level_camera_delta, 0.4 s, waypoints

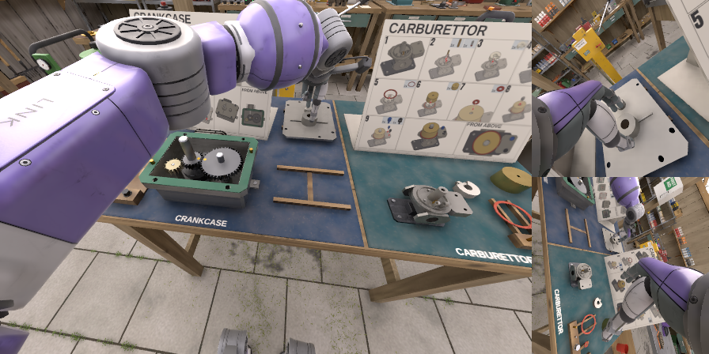R 413 111 109, 35 91 23, -54 0 84, 96, tips 15 -12 123, 21 106 124, 4 106 125, -13 107 122. L 140 291 501, 0 100 0, -12 0 -99, 63, tips 15 -8 125, 23 -86 125, 6 -86 126, -10 -40 66. Base. Camera 353, 0 77 63, 100 0 0

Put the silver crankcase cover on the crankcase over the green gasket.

R500500500t500500500 L500526500500501500499t500500500i500500500m500500500r500501501 B500500500
